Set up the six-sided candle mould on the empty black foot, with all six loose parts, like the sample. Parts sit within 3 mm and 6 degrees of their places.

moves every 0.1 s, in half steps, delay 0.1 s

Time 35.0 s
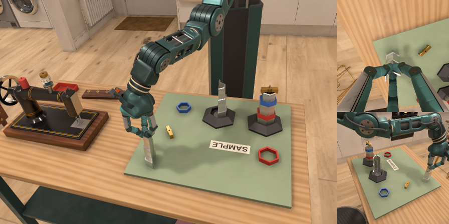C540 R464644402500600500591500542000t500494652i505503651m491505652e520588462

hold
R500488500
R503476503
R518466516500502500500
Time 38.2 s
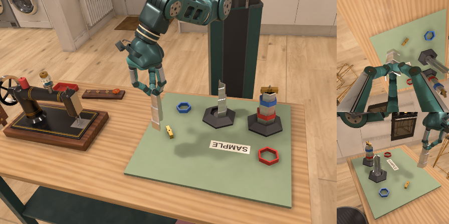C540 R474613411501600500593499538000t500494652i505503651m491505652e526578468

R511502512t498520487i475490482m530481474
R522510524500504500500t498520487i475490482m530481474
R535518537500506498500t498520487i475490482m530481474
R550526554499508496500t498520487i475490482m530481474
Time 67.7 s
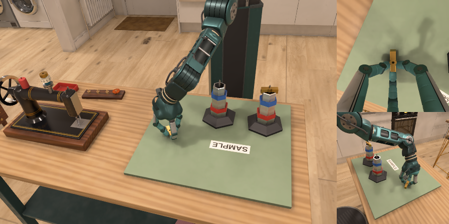C540 R482671426500600500597500477015t500485653i515508653m486508653e532584472

Rt500505497i493496496m507496496
Rt500509495i488493493m511494493
Rt500510495i488493493m511493493
hold
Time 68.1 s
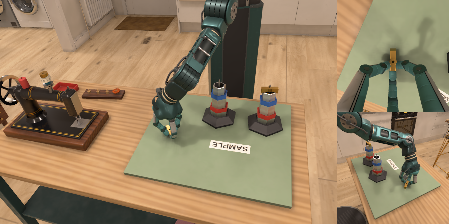C540 R482671426500600500597500477012t500486652i513508652m489507652e532584472

hold
R500486500
R504470501500498500500
R515456505500490500500i489493493m508495495
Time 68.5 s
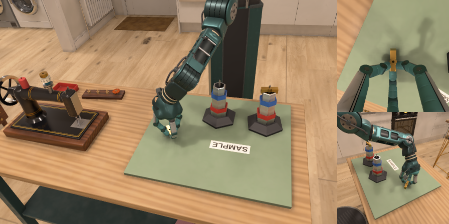C540 R482669426500600500597500477011t500487652i513508652m489506651e533586474

R531446509502482501500
R542438515502476501500
R558430519500468502500
R569422525500460502500i489492494m507496496
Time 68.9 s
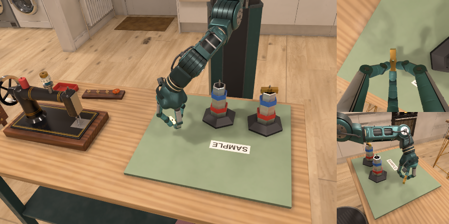C540 R489657428499600501600501491010t500487652i513508652m490506651e543596485

R578414527502454501500t500510495i489492494
R582408528502450501500i489492494
R586406527502448501500i489492494
R589410529504448501500i489492494
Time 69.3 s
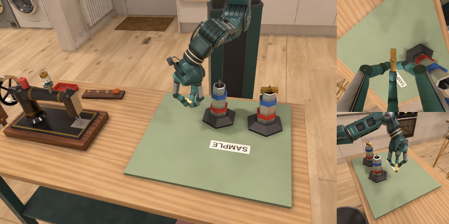C540 R506639434497600501597503525010t500487652i513508652m490506651e553603496

R591424530504450501500i489491494m507496497
R592444532504452501500i489491493
R581472531502460500500i489491493
R564498526502470500500i489491493
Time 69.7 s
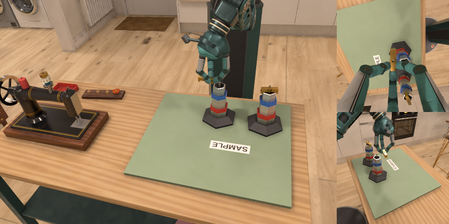C540 R525624441494600502582504557010t500487652i513508652m490506651e559605503

R539514516502482500500i490491493
R515518505i490491493
R504514499t501510495i490491493
Rt501510495i490491493
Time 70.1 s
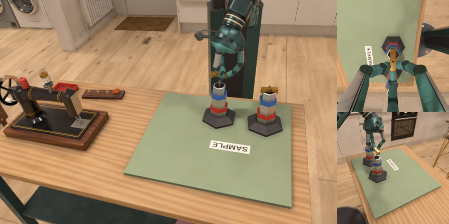C540 R532627444494600502575503566010t500487652i513508652m490506651e561606508

Rt501510495i490490494
Rt501510495i490490494
Rt501510495i490490494m506496497
Rt501510495i489490493
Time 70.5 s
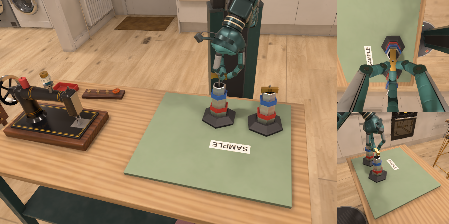C540 R532627444494600502575503566010t500487652i513508652m490506651e561606508

Rt501510495i489490493
Rt501510495i489490493
R500500500t501510495i489490493
R500506502t501510495i489490493
R502514501500500502500t501510495i489490493
R502518501i489489493m506497497
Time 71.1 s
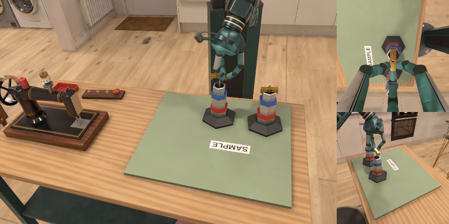C540 R532628444494600502575503566010t500487652i513508652m489506651e561606509

R502522501t501511494i489489492
R500524502t501511494i489489492
R500522500t501510494i489489492m505497497
R500518500t501510495i490490493
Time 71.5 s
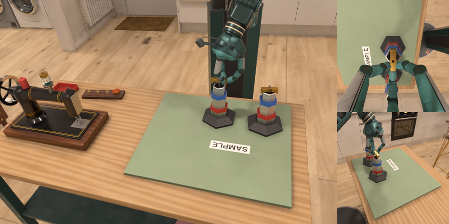C540 R532633444493600502575503566010t500487652i513507652m489506651e562607512

R500516500t501510495i490490493
R500510500t501510495i490490493
Rt501510495i490489493m505497498
Rt501510495i490489493
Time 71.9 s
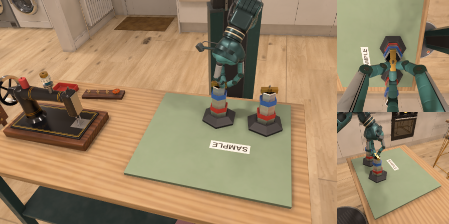C540 R532636444493600502575503566010t500487652i513507652m489506651e562607513

Rt501510495i490489493
R500500500t501508496i492492494m504498498
Rt500503498i497497498m501499499
Rt500499500i501500500m499500500
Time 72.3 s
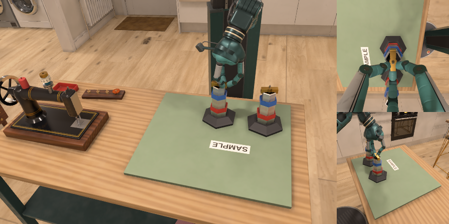C540 R532636444493600502575504566011t500487652i513508652m489506652e562607513

Rt500499500m499501500
Rt500498500i501501500m498501500
Rt500498500i502501500m498501500
Rt500494500i505503500m495503500
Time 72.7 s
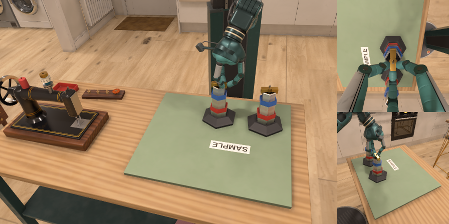C540 R532636444493600502575504566015t500484652i515508652m488507651e562607513

Rt500493500i507504500m493504500
Ri505503500m494503500
Ri502501501m496502501
hold
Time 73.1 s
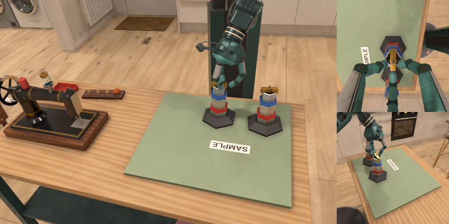C540 R532636444493600502575504566029t500477652i521512652m481511651e562607513

hold
R500490500t500494500i505503500m494503500
R498476500t500488500i511507499m490506500
R494454501t500484500i515508499m486508500
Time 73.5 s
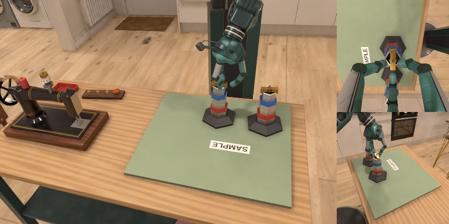C540 R532633444493600502575504566039t500472652i524514652m476514652e562607512

R487438505i511506500
R466434512m493504500
R447442518
R443454519
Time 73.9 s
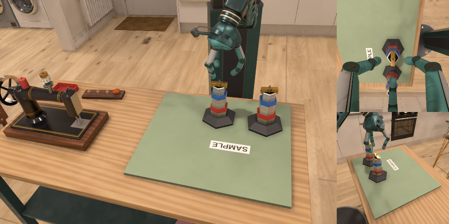C540 R526621447493600502575504566063t500460652i535520652m466520652e559606505

R452464515
R470476511
R483486506
R492494502
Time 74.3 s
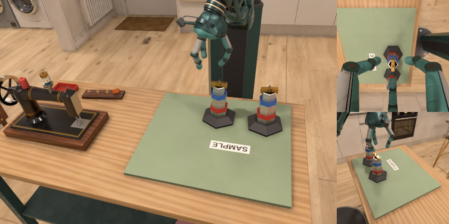C540 R518615449494600502575503566064t500460652i535520652m465520652e556605502

hold
hold
hold
hold
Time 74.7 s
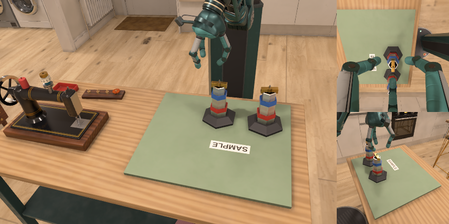C540 R518615449493600502575504566064t500460652i535520652m465520652e555605502

hold
hold
hold
hold
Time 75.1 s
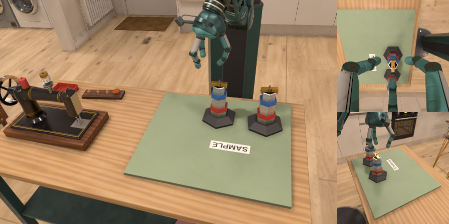C540 R518615449493600502575504566064t500460652i535520652m465520652e555605502

done
